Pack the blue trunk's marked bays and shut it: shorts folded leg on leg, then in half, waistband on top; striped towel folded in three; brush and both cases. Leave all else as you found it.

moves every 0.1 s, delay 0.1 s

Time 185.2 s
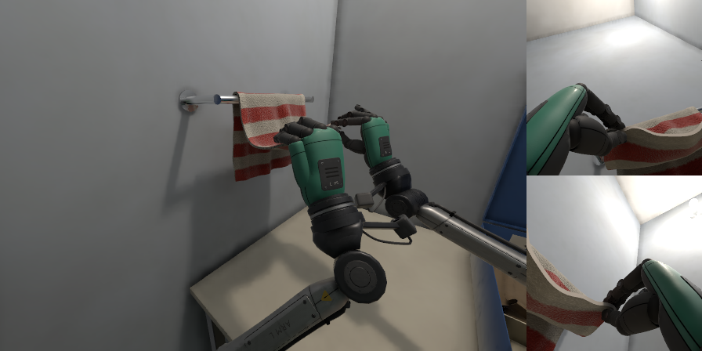C520 R544511369453484587507401486000t516534625i522550625m507548626r488546621l473588610e605561260 L516511335467486594495599513000t517463625i521450626m508449627r488453622l472451609e459589274 E505505

R509477493496494497500 L508477493495500499500e511477513
R509477494495494498500 L508477494495501499500e511477512
R509477494496495498500 L508478494496501498500e510476511
R506486496497497498500 L505486495497500499500e507484507
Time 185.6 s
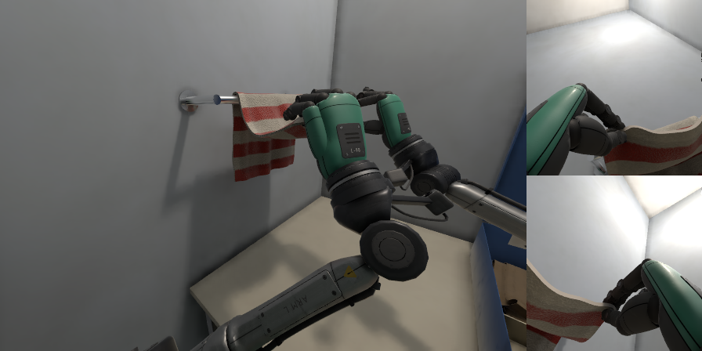C520 R548502367445492583504400493000t516534625i522550625m507548626r488546621l473588610e610553258 L519502332468494594498600506000t517463625i521450625m508449627r488453622l472451609e463580280 E505505

hold
hold
hold
hold
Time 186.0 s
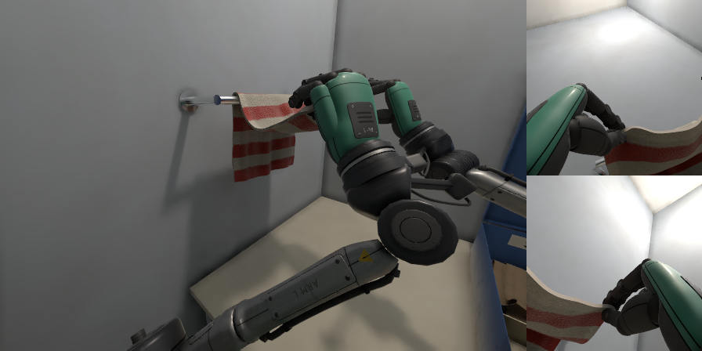C520 R549499366443495582503400496000t516534625i522550625m507548626r488546621l473588610e611550256 L521499331468497595498600503000t517463625i521450625m508449627r488453622l472451609e465576282 E505505

hold
hold
L500499500
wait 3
B498501496
B494503486
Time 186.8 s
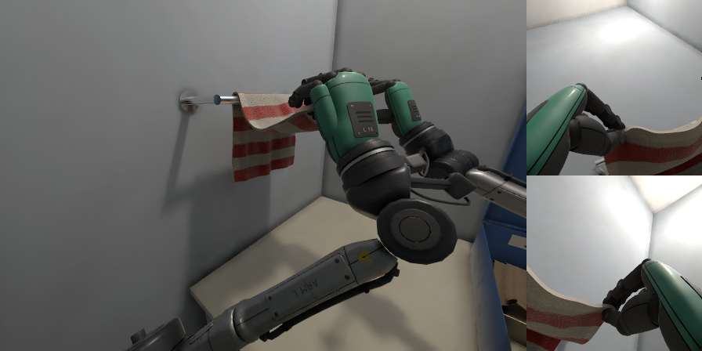C520 R549499366443495582503400496000t516534625i522550625m507548626r488546621l473588610e611550256 L521499331468496595499600503000t517463625i521450625m508449627r488453622l472451609e465575282 E505505

B487507471
B480512455
B474515442
B471518433
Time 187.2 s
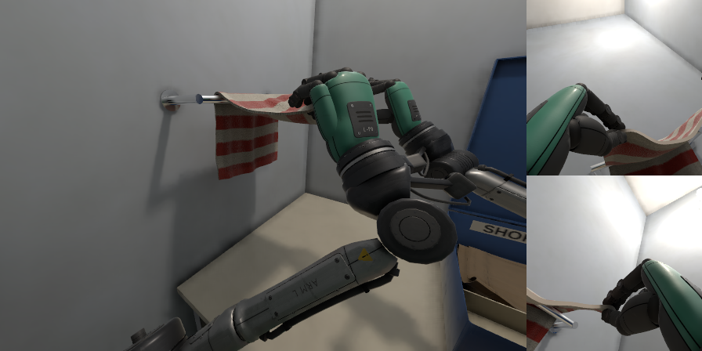C520 R549499366443495582503400496000t516534625i522550625m507548626r488546621l473588610e610550260 L521499331468497595498600503000t517463625i521450626m508449627r488453622l472451609e464575282 E505505

B469519428
B468520425
B469519427
B471518432
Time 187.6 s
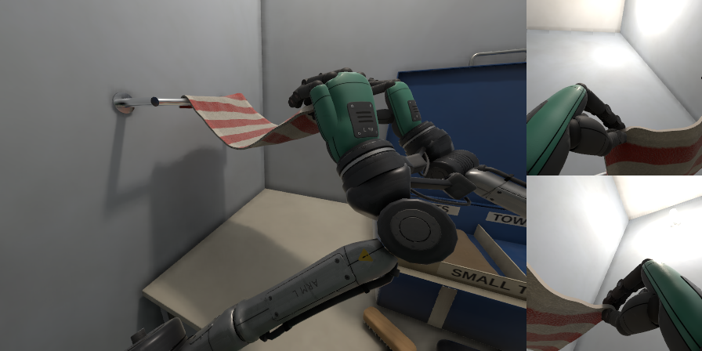C520 R549499366443495582503400496000t516534625i522550625m507548626r488546621l473588610e611550261 L521499331468496595498600503000t517463625i521450626m508449627r488453622l472451609e464575282 E505505

B474515441
L499500501 B479512453
B486508468
B493504484
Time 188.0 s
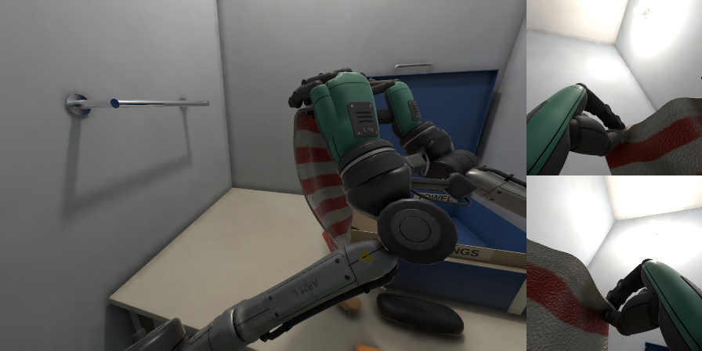C520 R549499366443495582503400496000t516534625i522550625m507548626r488546621l473588610e611550259 L521499331468496595498600504000t517463625i521450626m508449627r488453622l472451609e465576283 E505505

hold
hold
hold
hold
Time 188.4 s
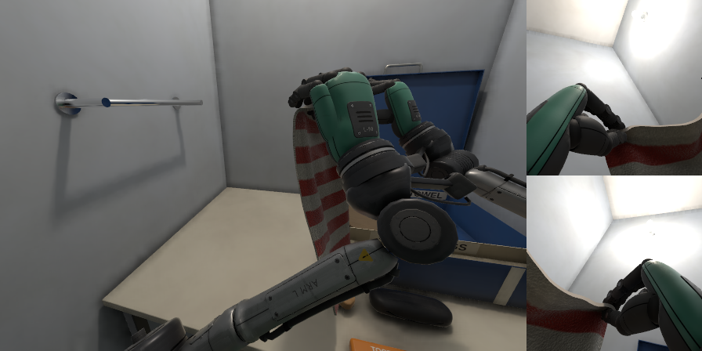C520 R549499366443495582503400496000t516534625i522550625m507548626r488546621l473588610e611550256 L521499331468497595498600503000t517463625i521450626m508449627r488453622l472451609e465575281 E505505

hold
hold
hold
hold
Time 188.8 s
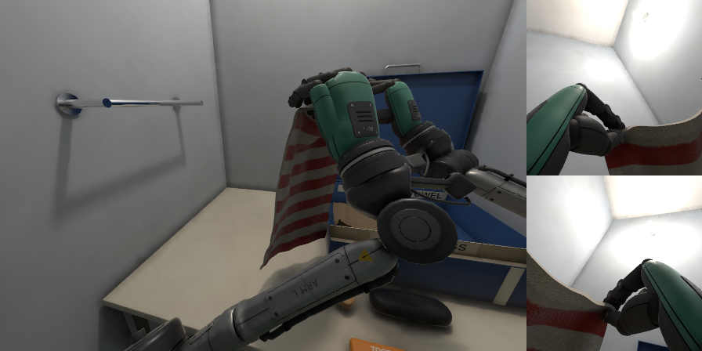C520 R549499366443495582503400496000t516534625i522550625m507548626r488546621l473588610e611550256 L521499331468496595499600503000t517463625i521450626m508449627r488453622l472451609e465575282 E505505

E496508
E488525
E480541
E479542
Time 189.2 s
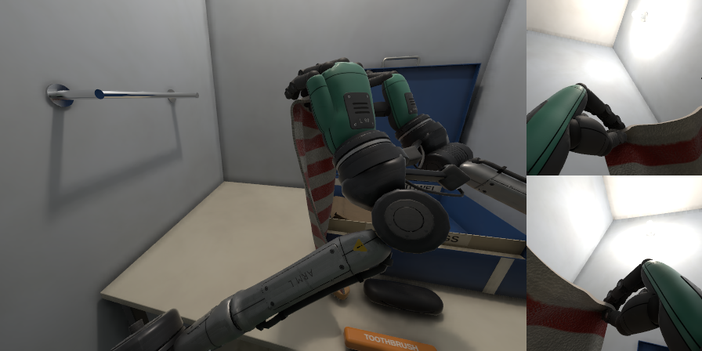C523 R546498367441495581503400496000t516534625i522550625m507548626r488546621l473588610e611549259 L518497331465496594498600503000t517463625i521450626m508449627r488453622l472451609e464574281 E504508

hold
hold
hold
hold
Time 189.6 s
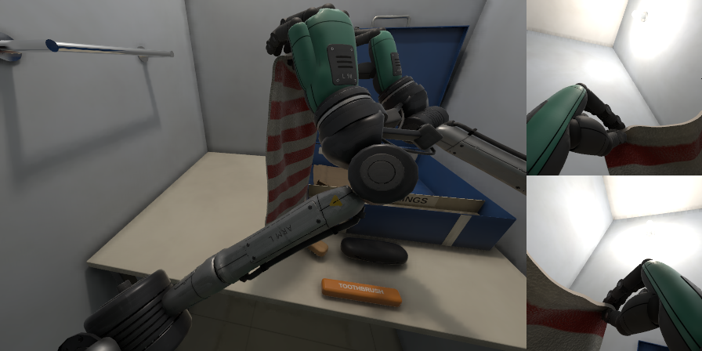C530 R537495370436495577503400496000t516534625i522550625m507548626r488546621l473588610e608546266 L512494333460496592498600503000t517463625i521450626m508449627r488453622l472451609e461571279 E500515

hold
hold
hold
hold
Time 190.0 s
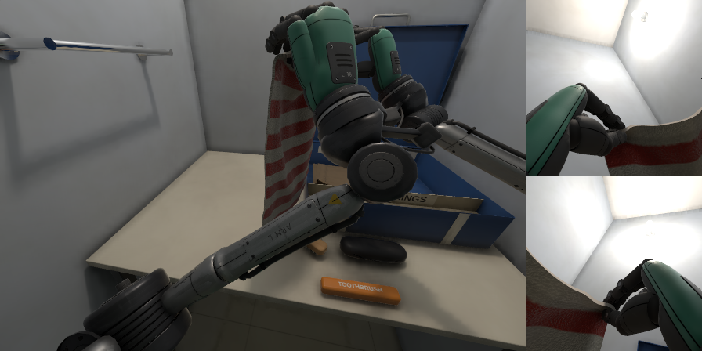C530 R537495370436495577503400496000t516534625i522550625m507548626r488546621l473588610e608546266 L512494333460496592498600503000t517463625i521450626m508449627r488453622l472451609e460571279 E500515

hold
R495501503498500498500 L491501505499502500500e488498504
R490503507497500497500 L483503511497504500500e476496507
R487503509496500496500 L478504514496504500500e474499505
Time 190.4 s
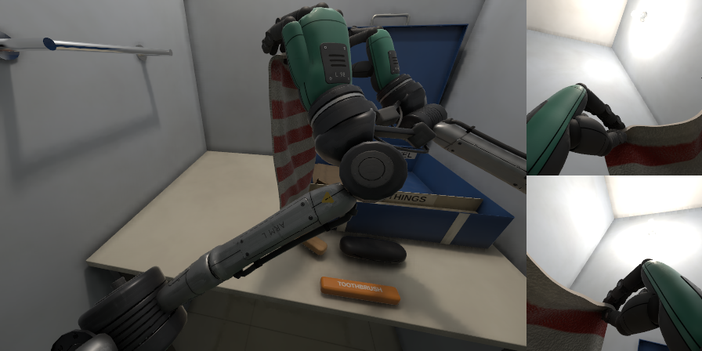C530 R536495371436497577502400498000t516534625i522550625m507548626r488546621l473588610e608545267 L509495334462497592498600502000t517463625i521450626m508449627r488453622l472451609e458571280 E500515

R487504510496500496500 L478503514496504500500
R489503509496501496500 L479504514496505500500
R490504509496501496500 L480504514496505500500e476500501
R490504509495501496500 L480504514496504500500e473494503
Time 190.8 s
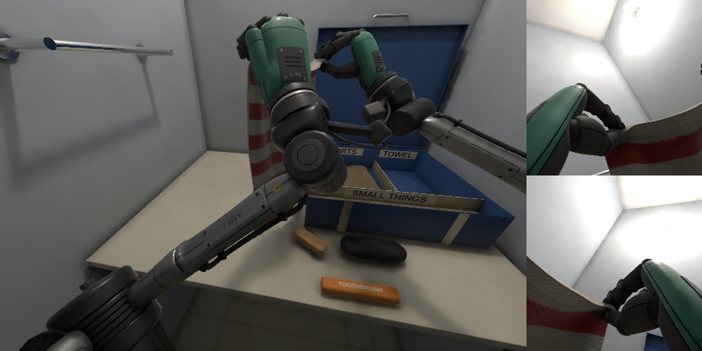C530 R531497375437505577496400503000t516534625i522549625m507548626r488546621l473588610e605544270 L501497341468503595498600496000t517463625i521450626m508449627r488453622l472451609e449572281 E500515

R489503508495501496500 L481503514496504500500e476496502
R490503507496501496500 L482503515495505500500e484505497
R490504508496501497500 L482503515495505500500
R491503509496501497500 L482503515496504499500
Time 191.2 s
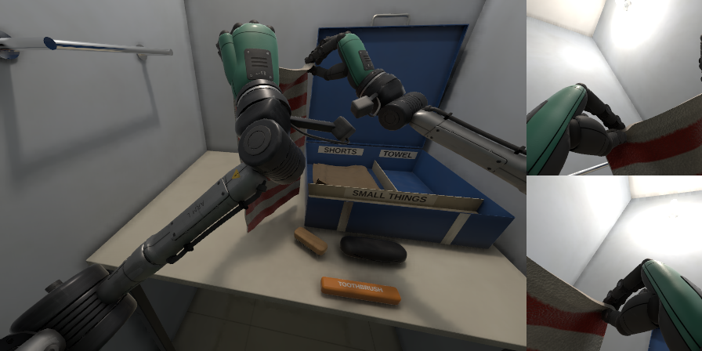C530 R527500379438514577490401510000t516534625i522549625m507548626r488546621l473588610e603542272 L493499347474509596498599490000t517463625i521450626m508449627r488453622l472451609e440571281 E500515

R490503508496501496500 L482504515496504499500
R491502508496502496500 L483504515496505500500
R491502508496503497500 L484503515496505500500
R492502508496503497500 L484503516496504500500
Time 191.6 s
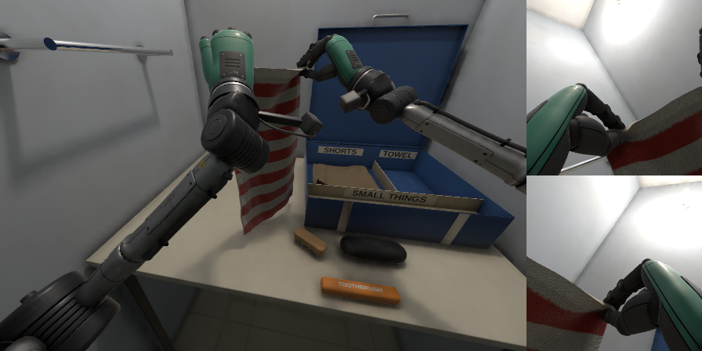C530 R523501382441521578486402516000t516533625i522549625m507548626r488546621l473588610e599540275 L486501354480515597497599484000t517463625i521450626m508449627r488453622l472451609e434573280 E500515

R493503508496502497500 L485503516496504500500
R493503508496502497500 L485503516496504500500
R491503508496502497500 L485503515496505500500
R492502508496503497500 L486503516496505500500
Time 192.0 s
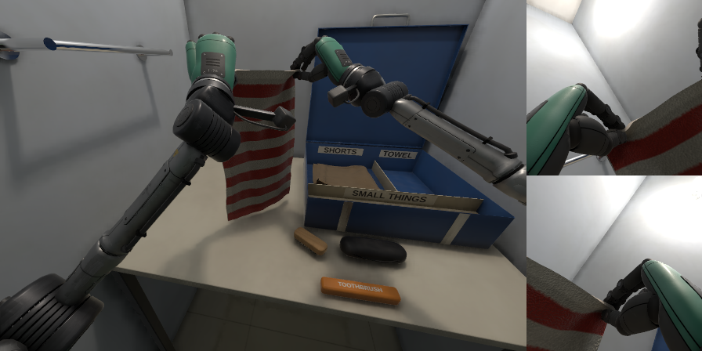C530 R520503386444528578482404522000t516533625i522549625m507548626r488546621l473588610e595542278 L480503361486521597496598478000t517463625i521450626m508449627r488453622l472451609e428573279 E500515

R493501507496503498500 L487502516496504500500e486494499
R495503507496504498500e483514508 L488502516496504500500
R495502507496504498500e484510507 L488501515496505500500
R494502507496503497500e485506507 L488502516496505500500
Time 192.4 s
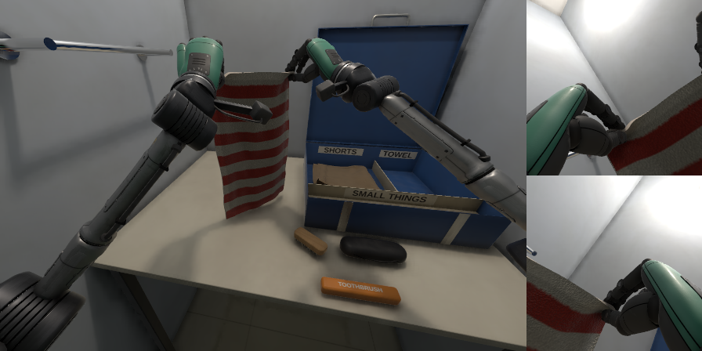C530 R517505389449535578480406529000t516533625i522549625m507548626r488546621l473588610e589547281 L475504368492527596494596473000t517463625i521450626m508449627r488453622l472451609e423570278 E500515

R494501507496503497500e486502506 L488502516496504500500
R495502507496504498500e487502505 L489502516496504500500
R495501506497505498500e487501505 L491501515497505499500
R495502506497504498500e487501505 L491502515496505499500
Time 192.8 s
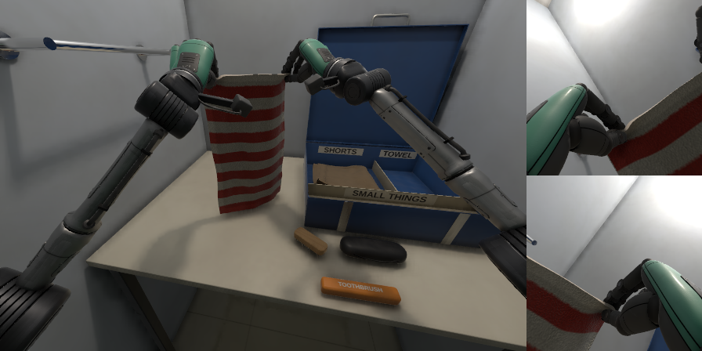C530 R515506392454541579479409535000t516533625i522549625m507548626r488546621l473588610e583548284 L471505375498532595493594468000t517463625i521450626m508450626r488453622l472451609e419568278 E500515

R496501507497504498500e488500505 L491501516496504500500
R496501506496504499500 L491500516496504500500
R496501506496505499500 L492502516496505500500
R496500505497505498500 L492500515496505500500
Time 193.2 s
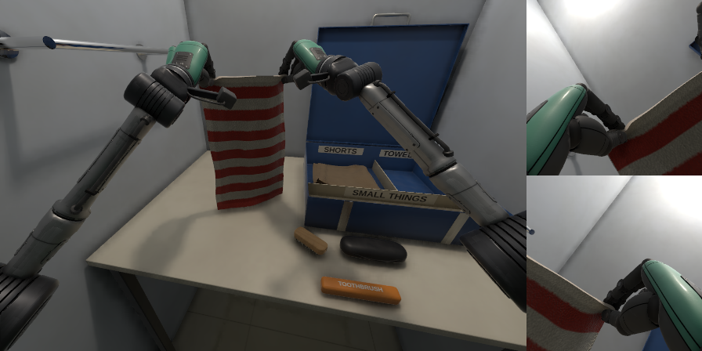C530 R513507395460546579479411541000t516533625i522549625m507548626r488546621l473588610e578548285 L467506381505538592491592463000t517463625i521450626m508450626r488453622l472451609e416564278 E500515

R496500504497505498500 L493500515496504500500
R497499505497505499500 L494499515496504500500
R497499505497505499500 L495500515496505500500
R497499505497505499500 L494500515496505500500
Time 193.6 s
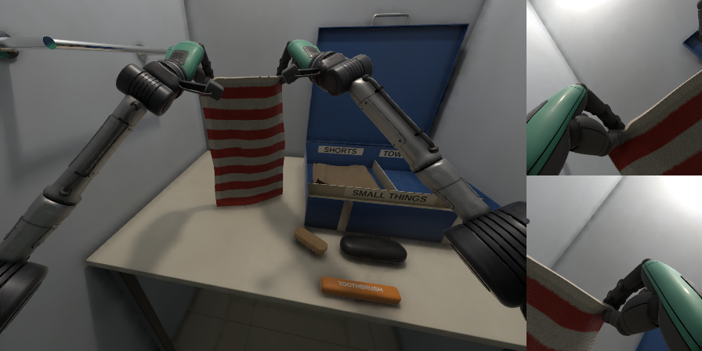C530 R512507397466551579480414547000t516533625i522549625m507548626r488546621l473588610e573547287 L465507388510543589488590458000t517463625i521450626m508450626r488453622l472451609e414559280 E500515

R497500504497505499500 L494500515496504500500
R497500504497506499500 L495499514496504500500
R498499503498506499500 L496499514496505500500
R499498503498506499500 L496499514496505499500
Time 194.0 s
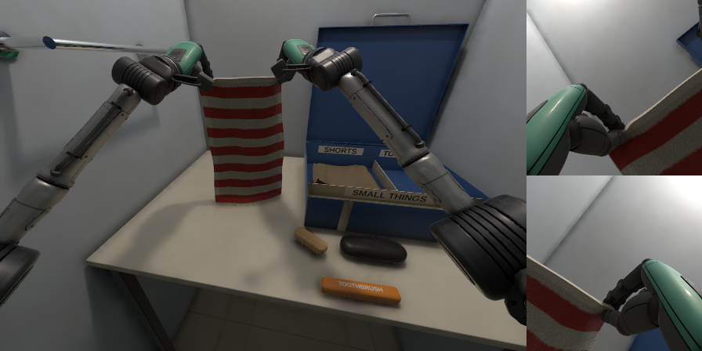C530 R511507399473555579483416552000t516533625i522549625m507548626r488546621l473588610e569546288 L463507394516549586485587453000t517464625i521450626m508450626r488453622l472451609e414553281 E500515

R498498503497506499500 L497499514496504499500e500480503
R498498503497506499500 L497498513496504500500e501479503
R498498502498506499500 L496497513496504500500
R499499502498506499500 L498498513496505500500
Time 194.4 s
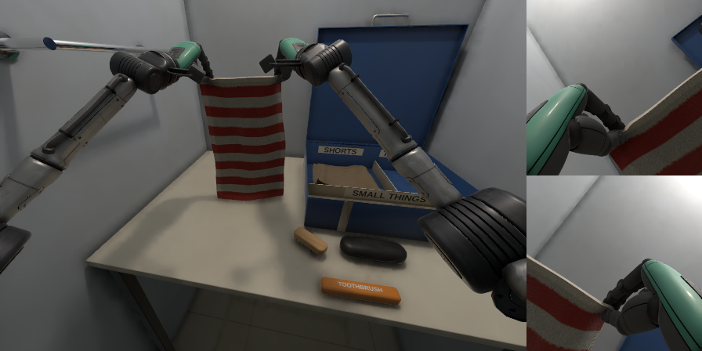C530 R510507401481558579486418556000t516533625i522549625m507548626r488546621l473588610e564544289 L462507400522554582482584449000t517464625i521450626m508450626r488453622l472451609e414545282 E500515

R499498501498506500500 L499498513496505500500
R500498501498506500500 L499497512496504500500
R499497501498506500500 L499496511496504500500
R499497501498506500500 L499496512496504500500
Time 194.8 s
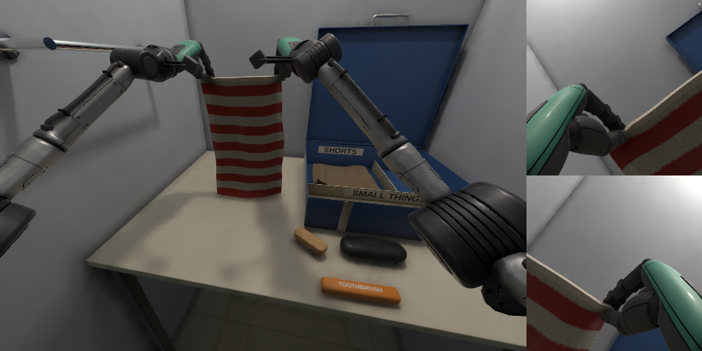C530 R510507402488560579491420559000t515533625i522549625m507548626r488546621l473588610e561542289 L462507406527559577479581445000t517464626i521450626m508450626r488453622l472451609e418537284 E500515

R499497501499506499500 L499496511497504500500
L500498507498503500500
R500499499500502500500 L500499502
R501500499
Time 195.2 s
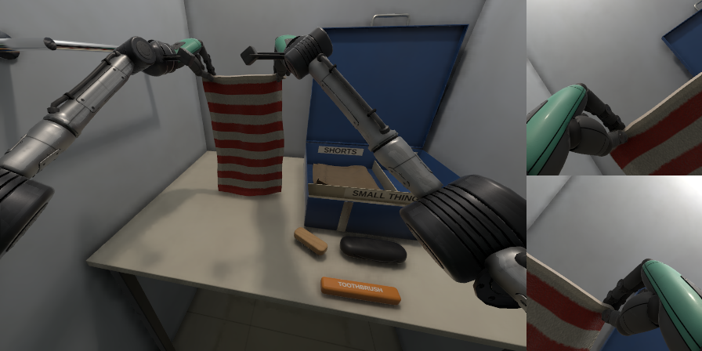C530 R510506402493561579494421561000t515533625i522549625m507548626r488546621l473588610e557540290 L462506409531562572476579443000t517464626i521450626m508450626r488453622l472451609e425531286 E500515

hold
hold
hold
hold
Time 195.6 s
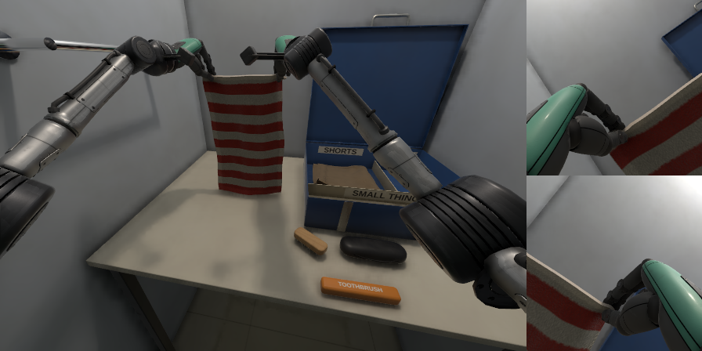C530 R510506402493561579495421561000t515533625i522549625m507548626r488546621l473588610e557540290 L462506409530562573476579443000t517464626i521450626m508450626r488453622l472451609e425531286 E500515

hold
hold
hold
hold
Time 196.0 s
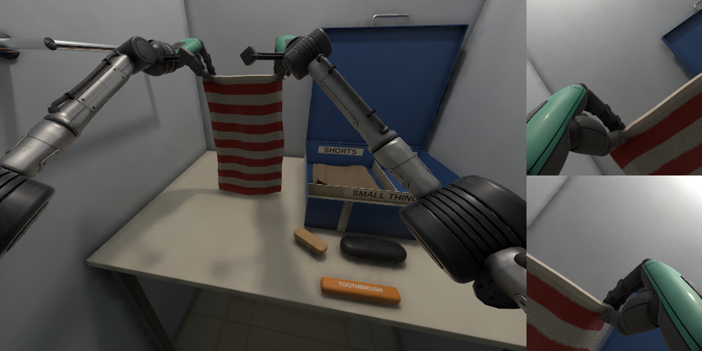C530 R510506402493561579495421561000t515533625i522549625m507548626r488546621l473588610e557540290 L462506409530562573476579443000t517464626i521450626m508450626r488453622l472451609e425531286 E500515

hold
hold
hold
hold
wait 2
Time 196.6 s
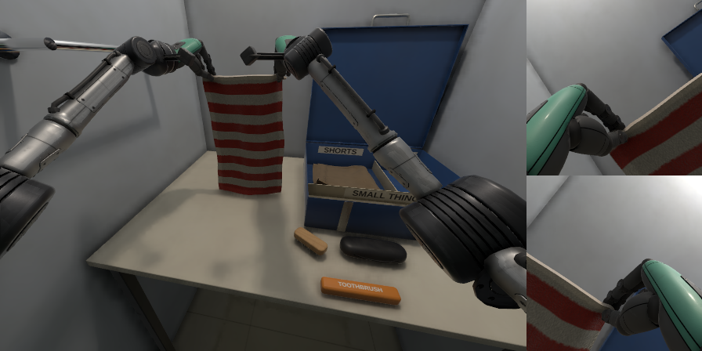C530 R510506402493561579495421561000t515533625i522549625m507548626r488546621l473588610e557540290 L462506409530562573476579443000t517464626i521450626m508450626r488453622l472451609e425531286 E500515

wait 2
Le506506502
Le509509503
L500499500e510508502
Le510506502
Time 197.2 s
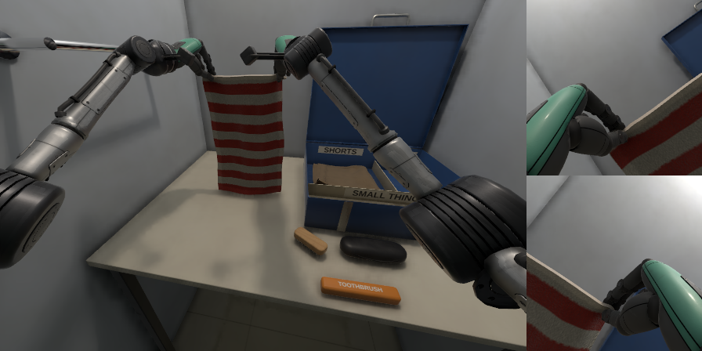C530 R510506402493561579495421561000t515533625i522549625m507548626r488546621l473588610e557540290 L462506409531562572476579443000t517464626i521450626m508450626r488453622l472451609e427533287 E500515

Le509505501
hold
hold
L499499499
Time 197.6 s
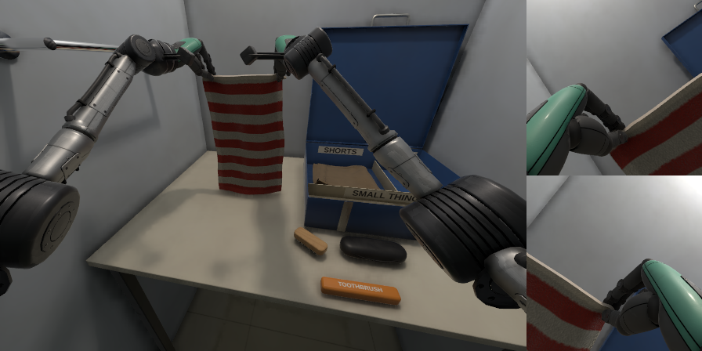C530 R510506402493561579495421561000t515533625i522549625m507548626r488546621l473588610e557540290 L462506409531562572476579443000t517464626i521450626m508450626r488453622l472451609e430535288 E500515

hold
hold
hold
hold
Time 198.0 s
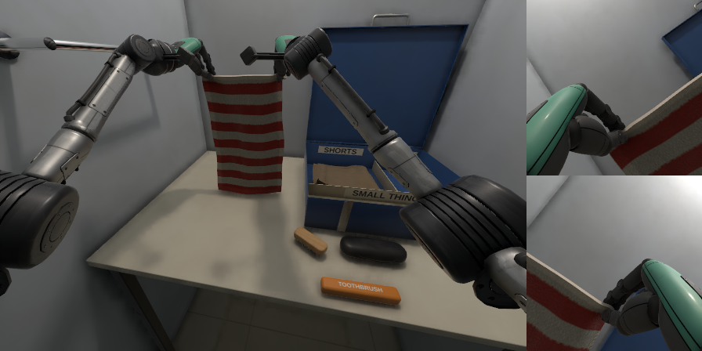C530 R510506402493561579495421561000t515533625i522549625m507548626r488546621l473588610e557540290 L462506409530562572476579443000t517464626i521450626m508450626r488453622l472451609e430535288 E500515

hold
hold
hold
R499505495499500500500 L499505495
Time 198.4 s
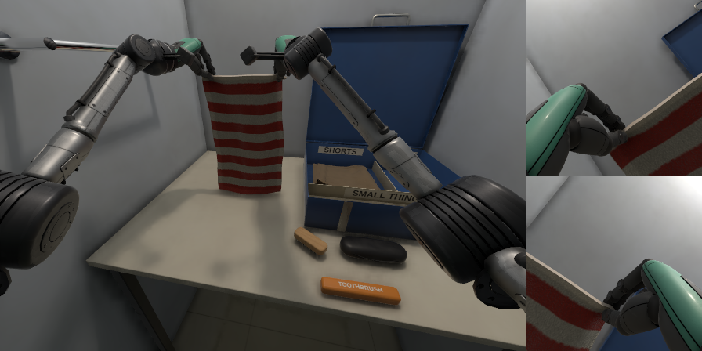C530 R510506402493561579495421561000t515533625i522549625m507548626r488546621l473588610e557540290 L462506409530562572476579443000t517464626i521450626m508450626r488453622l472451609e430535288 E500515

R499510490 L499511490499500501500
R498513488498500500500 L498515488
R499513488 L498514487498500501500
R498513487498500500500 L499514487
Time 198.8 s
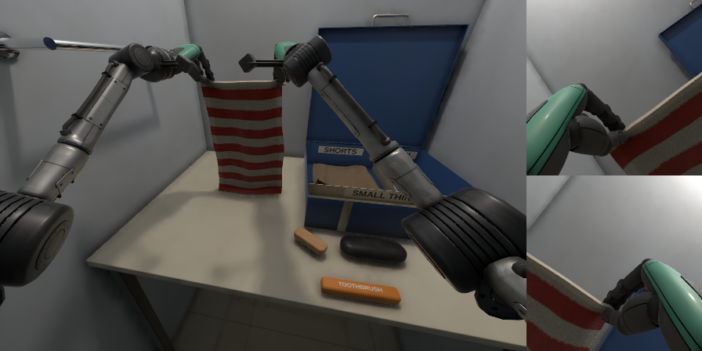C530 R509510398493563578495422563000t515533625i522549625m507548626r488546621l473588610e559544289 L461510406530563572475578442000t517464626i521450626m508450626r488453622l472451609e426541287 E500515

R499514487498500499500 L499514487498500501500
R498514486497500499500 L498515486497500501500
R497515485497499500500 L498515484497500501500
R497515484496499500500 L498516483497500501500
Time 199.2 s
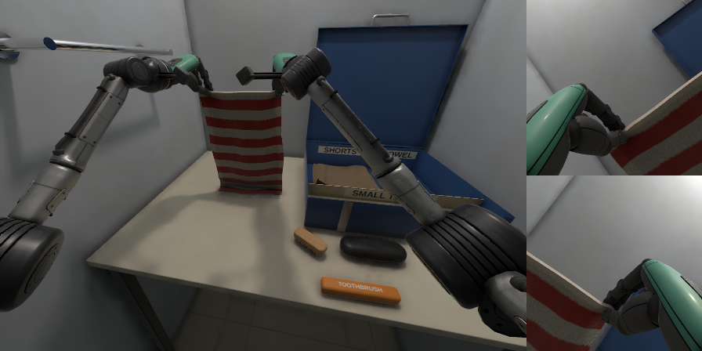C530 R508517393494565576494424565000t515533625i522549625m507548626r488546621l473588610e562550288 L460517400529565570475576440000t517464626i521450626m508450626r488453622l472451609e421549285 E500515

R498515484496500500500 L498516483496501502500
R498515483496500499500 L498516484496501502500
R498516483496500499500i497481491e508509497 L498515484496500501500
R498516484496500500500 L498516484496500501500
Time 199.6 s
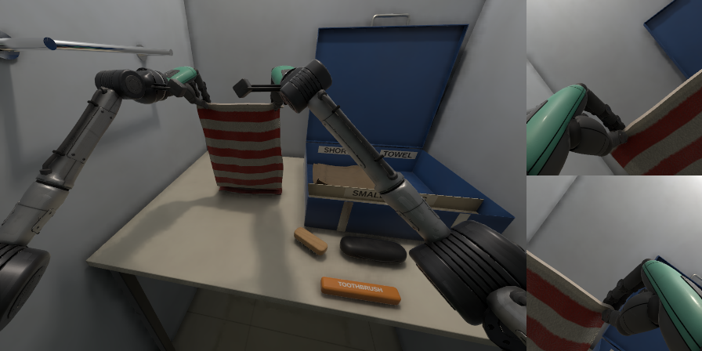C530 R507523386494569572494428569000t515533625i522549625m507548626r488546621l473588610e565555287 L459524393528569567473572436000t517464626i521450625m508450626r488453622l472451609e416555281 E500515

R497515484496500500500t504538482 L498516483496500502500
R497515484496500500500t504539481 L498516483497501502500
R498515484496500499500 L497515484497501502500
R498516484496500499500 L498515484496500501500
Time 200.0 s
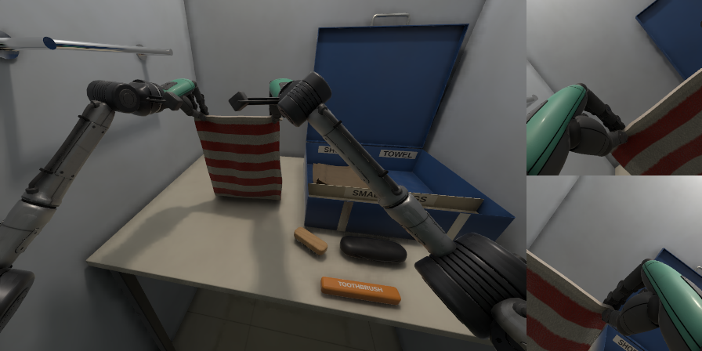C530 R506530379494573569494431572000t515533625i521549625m507548626r488546621l473588610e567560285 L458530387526573564472569433000t517464626i521450625m508450626r488453622l472451609e411561277 E500515

R497516484496500500500 L498516484496500501500
R497516484496500500500 L498516484496500502500
R497515484496500500500 L498516484496500502500
R498515484496500499500 L498515483496500502500
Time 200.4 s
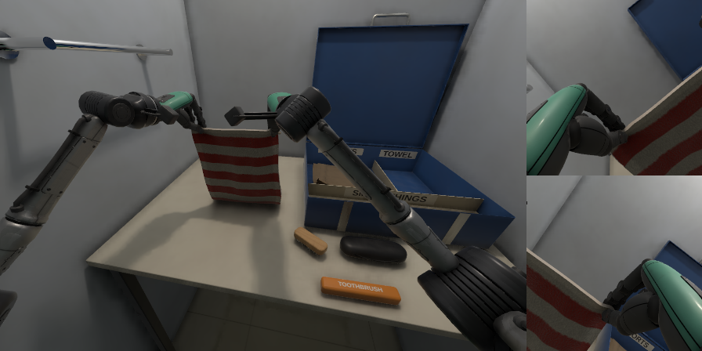C530 R505537372494576565493435576000t515533625i521549625m507548626r488546621l473588610e569564284 L457537380525576560471565430000t517464626i521450625m508450626r488453622l472451609e407565273 E500515

R498514485496500499500 L498514484
R499509490 L498509490498501501500
hold
hold
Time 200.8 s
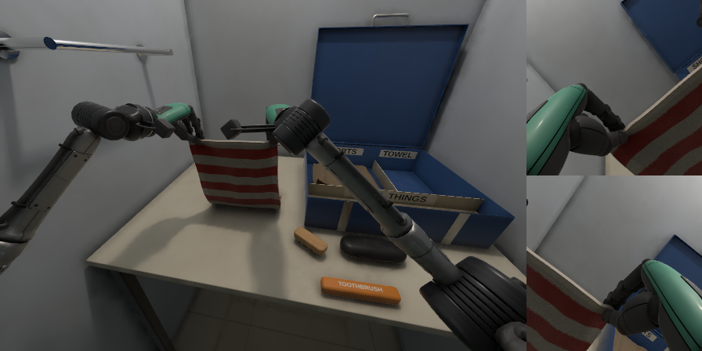C530 R505542367495579562493438578000t515533625i521549625m507547626r488546621l473588610e570568282 L456542375524579557469562428000t517464626i521450625m508450626r488453622l472451609e403568269 E500515

R500500500
hold
hold
hold
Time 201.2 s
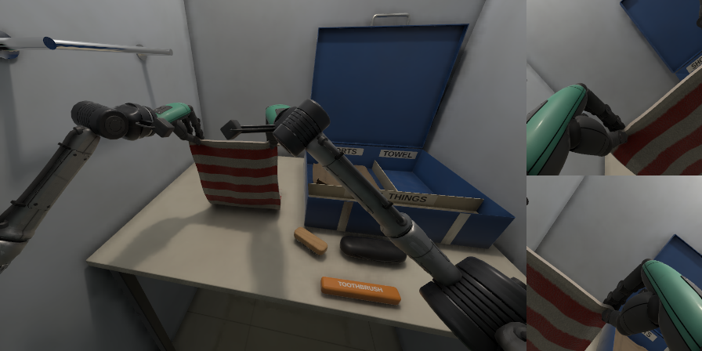C530 R505542367495579561493438578000t515533625i521549625m507547626r488546621l473588610e570568282 L456542375524579557469561427000t517464626i521450625m508450626r488453622l472451609e403568269 E500515

hold
hold
hold
hold
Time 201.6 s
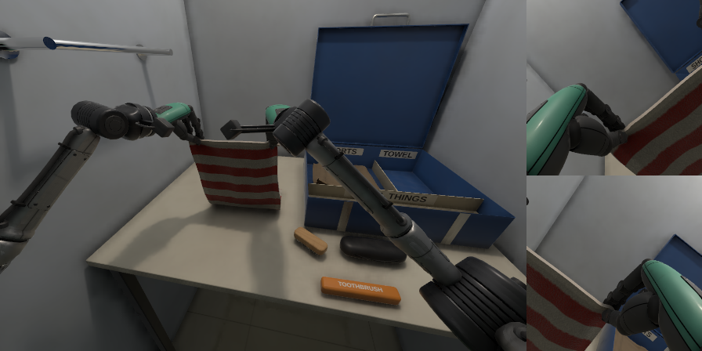C530 R505542367495579561493438579000t515533625i521549625m507548626r488546621l473588610e570568282 L456542375524579557469561427000t517464626i521450625m508450626r488453622l472451609e403568269 E500515

hold
hold
hold
hold
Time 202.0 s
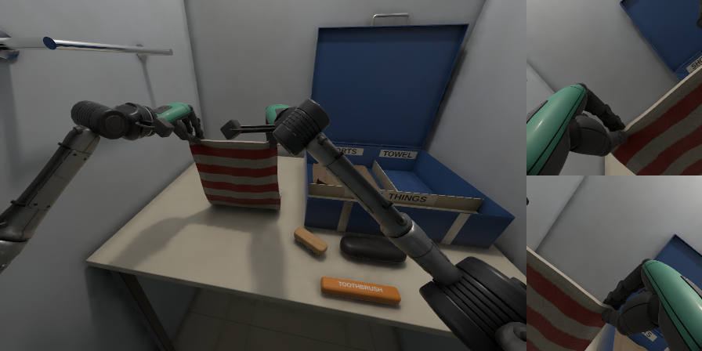C530 R505542367495579561493438579000t515533625i521549625m507548626r488546621l473588610e570568282 L456542375524579557469561427000t517464626i521450625m508450626r488453622l472451609e403568269 E500515

hold
hold
hold
hold
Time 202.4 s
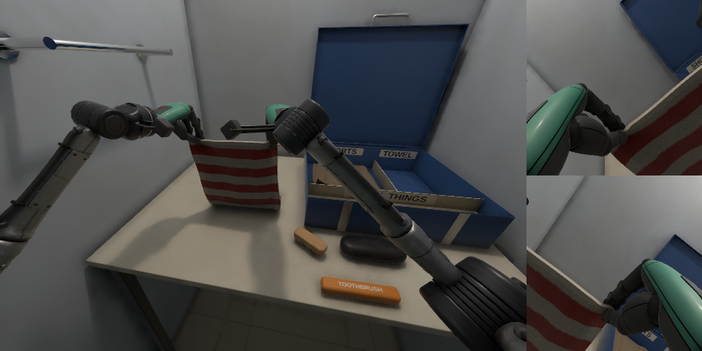C530 R505542367495579561493438579000t515533625i521549625m507548626r488546621l473588610e570568282 L456542375524579557469561427000t517464626i521450625m508450626r488453622l472451609e403568269 E500515

hold
hold
hold
hold
hold
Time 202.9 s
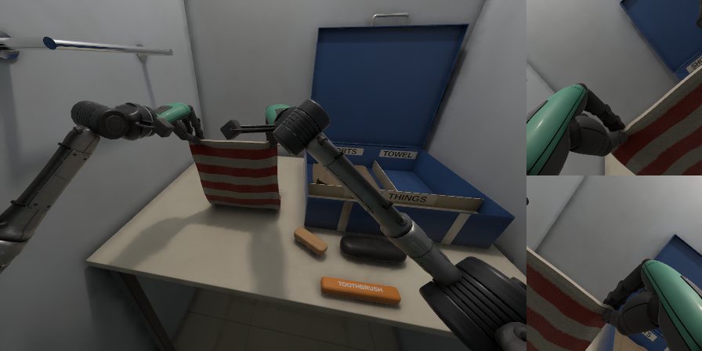C530 R505542367495579561493438579000t515533625i521549625m507548626r488546621l473588610e570568282 L456542375524579557469561427000t517464626i521450625m508450626r488453622l472451609e403568269 E500515

hold
Le508507502
Le517514504
L501500500e524518505
